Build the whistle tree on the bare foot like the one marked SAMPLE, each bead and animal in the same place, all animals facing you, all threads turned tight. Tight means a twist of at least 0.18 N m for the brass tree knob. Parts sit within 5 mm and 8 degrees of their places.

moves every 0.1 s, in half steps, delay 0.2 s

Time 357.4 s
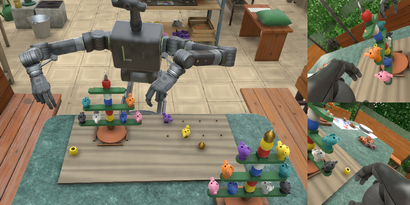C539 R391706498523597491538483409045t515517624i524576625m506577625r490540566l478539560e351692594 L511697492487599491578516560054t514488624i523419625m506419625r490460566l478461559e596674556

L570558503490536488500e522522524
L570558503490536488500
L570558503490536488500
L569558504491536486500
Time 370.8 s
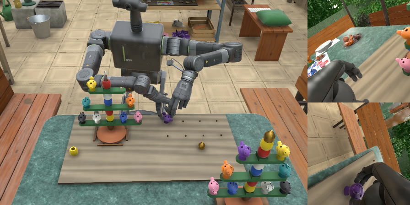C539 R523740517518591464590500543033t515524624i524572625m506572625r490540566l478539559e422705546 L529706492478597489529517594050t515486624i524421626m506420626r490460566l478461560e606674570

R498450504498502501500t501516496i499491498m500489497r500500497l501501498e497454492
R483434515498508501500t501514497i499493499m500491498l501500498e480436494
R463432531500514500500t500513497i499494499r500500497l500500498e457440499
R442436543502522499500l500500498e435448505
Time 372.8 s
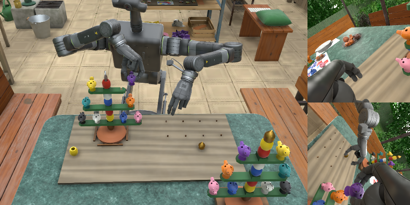C539 R482672505492592461598500481030t515525624i524569625m506571625r490543556l478542551e399661554 L529706492478597489529517594050t515486624i524421626m506420626r490460566l478461560e606674570

R476512477497510499500
R489520490
R494508499500502500500t500514497
hold
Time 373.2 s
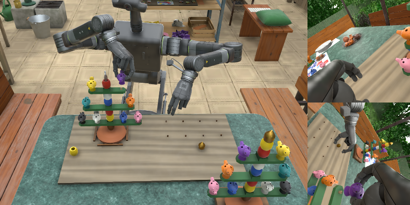C539 R472665494486591462594500466030t515526624i524569625m507571625r490543556l478542551e399658555 L529706492478597489529517594050t515486624i524421626m506420626r490460566l478461560e606674570

hold
hold
hold
R497502502499492498500
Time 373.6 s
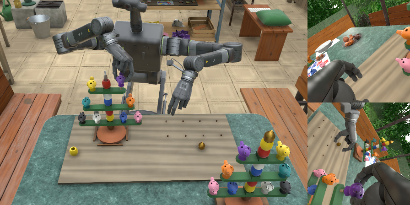C539 R472666494486591462594500465030t515525624i524569625m507571625r490543556l478542551e399659555 L529706492478597489529517594050t515486624i524421626m506420626r490460566l478461560e606675570

R496504505501486497500
R494508506502482496500
R496508505502482496500
R498512504501488497500
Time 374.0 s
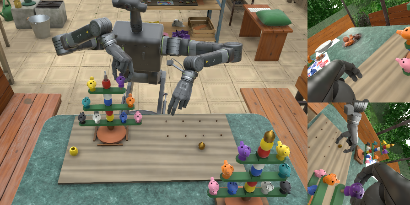C539 R472667494489592462596499471030t515525624i524569625m507571625r490543556l478542551e398660555 L529706492478597489529517594050t515486624i524421626m506420626r490460566l478461560e606674570

R498514504500494500500t500511497i499496499m500494498
R499516506t500504499i500499499m500498499
R499514503t500499500i500501500m500501500
R499508503t500499500i500501500m500501500
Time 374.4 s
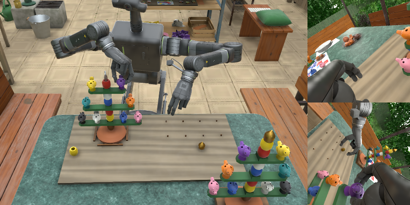C539 R472670494493592461598499479030t515525624i524569625m507571625r490543556l478542551e397664554 L528706492478597489529517594050t515486624i524421626m506420626r490460566l478461560e606675570

Rt500498500i500502500m500502500
Rt500498500i500503500m500502500
Rt500493500i500506500m500505500r500499501l500499501
Rt500492500i500507500m500506500r500499502
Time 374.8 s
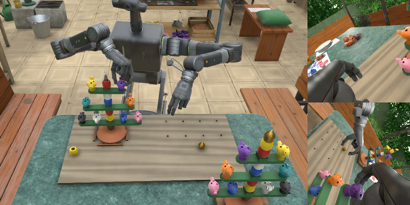C539 R472672494493592462598499479034t515523624i524571625m507573625r490543556l478542551e396665554 L528706492478597489529517594050t515486624i524421626m506420626r490460566l478461560e606675570

Rr500498506l501498505
Rr500499504l500499503
R498498504r500497504l500499503
Rr500498503l500499504e496492505
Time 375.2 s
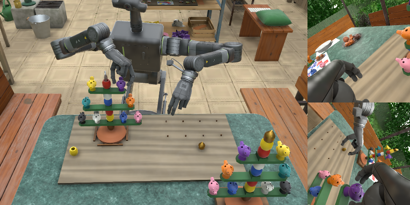C539 R472672494493592462598499479048t515515624i524578625m507579625r490541560l478540554e396665554 L529706492478597489529517594050t515486624i524421626m506420626r490460566l478461560e606675570

Rr500499503
Rr500500502l501500504
Rr500500502
Rr500501502
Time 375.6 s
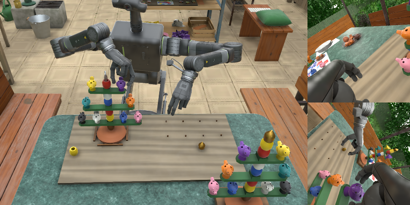C539 R472672495493592461598499479049t515515624i524579625m507580625r490539564l478539559e395664554 L528706492478597489529517594050t515486624i524421626m506420626r490460566l478461560e606675570

R500486507
R503462517
R505450511502504496500
R501458490506510494500
R493486455510518489500t500499500i500502501m500501500
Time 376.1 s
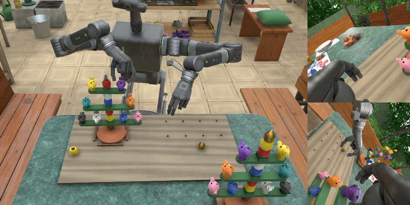C539 R472669496493592462598499479049t515515624i524579625m507580625r490540566l479539560e396662555 L528706492478597489529517594050t515486624i524421626m506420626r490460566l478461560e606675570

R487516423514524484500
R478536408514528482500 L498498501
R471542409514530482500
R464540424514530482500
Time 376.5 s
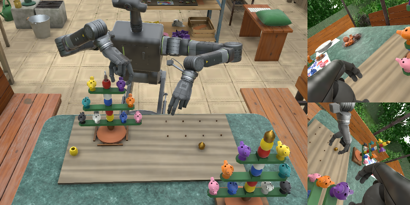C539 R472666488496595469594493468051t515514624i524580626m507580625r490540566l479539560e402661553 L529706492478597489529517594050t515486624i524421626m506420626r490460566l478461560e606675570

R453540437514530482500
R442542449514532482500
R432544460514532482500e475524502
R425542471514530482500
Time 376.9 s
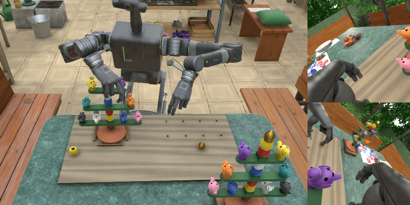C539 R464676470504598481582486445052t515514624i524581626m507581625r490540566l479539560e406666550 L529706492478597489529517594050t515486624i524421626m506420626r490460566l478461560e606675570

R418542483514530482500
R415546489514530482500
R413550493516530480500
R417554495516530480500
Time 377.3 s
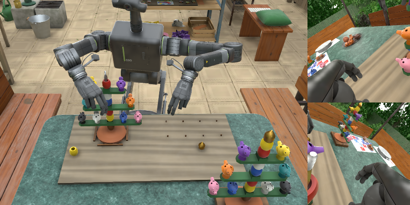C539 R449686464514599491566483426052t515514624i524581626m507581625r490540566l479539560e399672551 L529706492478597489529517594050t515486624i524421626m506420626r490460566l478461560e606675571

R421560495514530482500
R427568496515530483500
R430574497517530482500e462540519
R434580497516530480500e465540520
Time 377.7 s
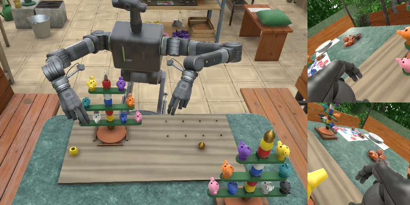C539 R433698463526596497546485412052t515514624i524581626m507581625r490540566l479539560e388681554 L529706492478597489529517594050t515486624i524421626m506420626r490460566l478461560e607675571

R439584496516530480500
R441590497514530482500
R446594496514528482500
R455586495514526484500
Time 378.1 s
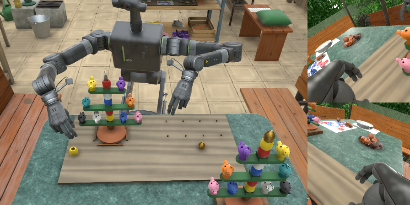C539 R421713462537593501527491404052t515514624i524581626m507581625r490540566l479539560e380690558 L529706492478597489529517594050t515486624i524421626m506420626r490460566l478461560e607674571

R466570498511522488500
R478544499507514493500
R489520502502506496500
hold
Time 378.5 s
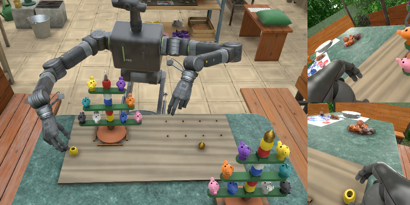C539 R412732460549587502507499400052t515514624i524581626m507581625r490540566l479539560e378699561 L528706492478597489529517594050t515486624i524421626m506420626r490460566l478461560e607674571

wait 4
R501496502
hold
hold
hold
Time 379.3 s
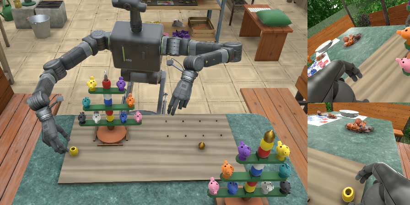C539 R411733460550587502505499400052t515514624i524581626m507581625r490540566l479539560e377701561 L528706492478597489529517594050t515486624i524421626m506420626r490460566l478461560e607674571

R508512505t500502500m499499500
R517526504t501507499i500497499m499497499r500500499l500500499
R519534504t500502500i500498500m500498500r500500501
R518530503t500503500i500498500m500498500r499500500e504512500
R517528504t500509499i499495499m500495499r500501498l500500498e505508497
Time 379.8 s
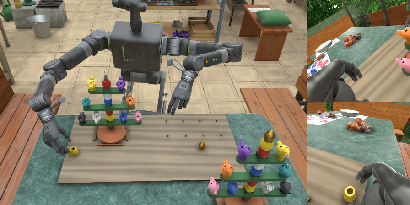C539 R413736460550587502505500400049t515516624i524580626m506580625r490540566l479539560e378702561 L528706492478597489529517594050t515486624i524421626m506420626r490460566l478461560e607674571

R514522503t500504500i500495500m500496500r500501500l500500501
R509514504t500507500i500491500m500491500r500500501
Rt500501501i500490501m500491501
Ri500495500m500496500
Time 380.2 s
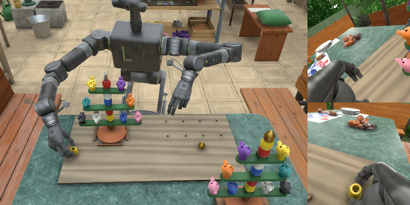C539 R416742461550587502505499400037t515523624i523575625m506575624r490541565l478539558e378704561 L528706492478597489529517594050t515486624i524421626m506420626r490460566l478461560e607674571

R499492503i500499500
R499474503t501511498i500497499m500498499r500500498l501500498
R501448502t502519495i499493498m500494498r500500497
R506420510t502521494i499490497m500491497l501500497
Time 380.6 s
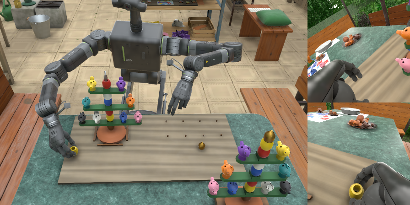C539 R417743461550587502505500400032t515522625i524569626m506570625r490540566l478539560e378705561 L528706492478597489529517594050t515486624i524421626m506420626r490460566l478461560e607674571

R512404519r500500497l501500497
R518394524t502520494i498487496m500488496r500500497
R521392527i498487497r500500497l500500498e489448502
R521392527m499489497r500500497l500500498e492444503
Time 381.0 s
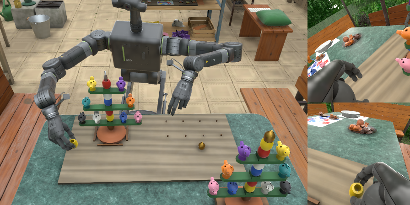C539 R418729462550587502505499400028t515526624i524569625m506569625r490540563l479539557e376699562 L528706492478597489529517594050t515486624i524421626m506420626r490460566l478461560e607674571

R521390527
R521390527502500499500t502521494i499488497r500501497l500501498
R521390527
R521390527
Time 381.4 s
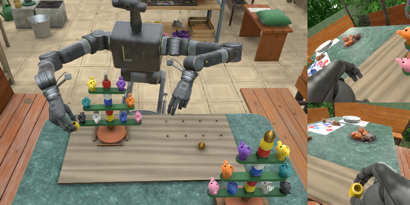C539 R422707467550587502505499400028t515526624i524569626m506568625r490540560l479539554e374688563 L528706492478597489529517594050t515486624i524421626m506420626r490460566l478461560e607674571

R521392527500500500500r500501498l500501498e515442498
R520392525
R521390527
R534396531r500501499l500501499
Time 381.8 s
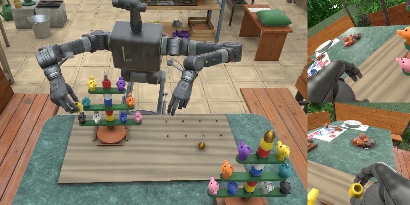C539 R427685472550587502505500400028t515526624i524569626m506568625r490541558l478541553e376677562 L528706492478597489529517594050t515486624i524421626m506420626r490460566l478461560e607675571

R545406538
R559416545
R565426551e522452505
R573440556
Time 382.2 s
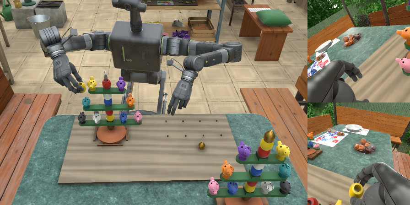C539 R434664478550587502505500400028t515526624i524568626m506568625r490542556l478542551e381666562 L528706492478597489529517594050t515486624i524421626m506420626r490460566l478461560e607675571

R576452556
R566466546
R550476535
R524488520
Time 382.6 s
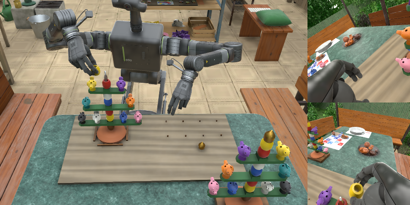C539 R447652488549587502505500400028t515526624i524568626m506568625r490542556l478542551e385657563 L529706492478597489529517594050t515486624i524421626m506420626r490460566l478461560e607674571

R506494510
hold
hold
hold
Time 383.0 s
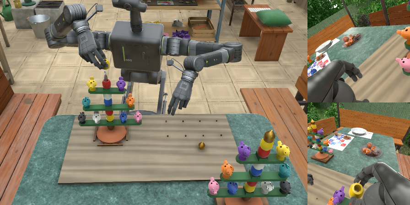C539 R456648493550587502505500400028t515526624i524568626m506568625r490542556l478542551e387655563 L529706492478597489529517594050t515486624i524421626m506420626r490460566l478461560e606674570

hold
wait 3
R497506502498502508500
R497516502496502517500
R500528504498500515500
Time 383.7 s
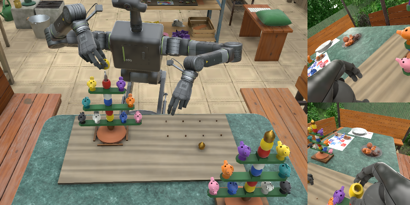C539 R456648493550587502505500400028t515526624i524568626m506568625r490542556l478542551e387655563 L529706492478597489529517594050t515486624i524421626m506420626r490460566l478461560e606674571

R499538503499500510500
R497546502e481520503
R497546502498500501500t502516496i498491498m500493498r500501500
R498540504t500505499i499497499m500497499
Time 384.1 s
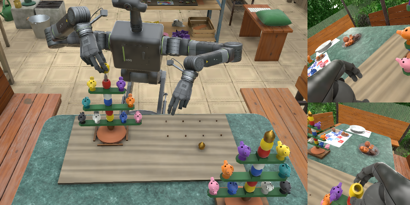C539 R455654493541591501504499400028t515526624i524568626m506568625r490542556l478542551e387656562 L529706492478597489529517594050t515486624i524421626m506420626r490460566l478461560e606674571

R499530503t500499500i500501500m500501500r500499500
R499516503t500499500i501501500m500501500r500499500
Rt500499500i501502500m500502500
Rt500498500i500502500m500502500
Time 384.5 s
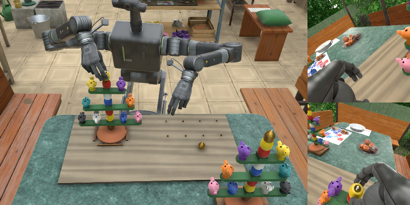C539 R455663493541591500504498400030t515524624i524569626m506569626r490543556l478542551e383660563 L528706492478597489529517594050t515486624i524421626m506420626r490460566l478461560e606675571

Rt500495500i500506500m500506500r500500501l500499501
Rt500493500i499506500m500506500r500499504
Rt500495500l501498505
Rr500499507l501499503
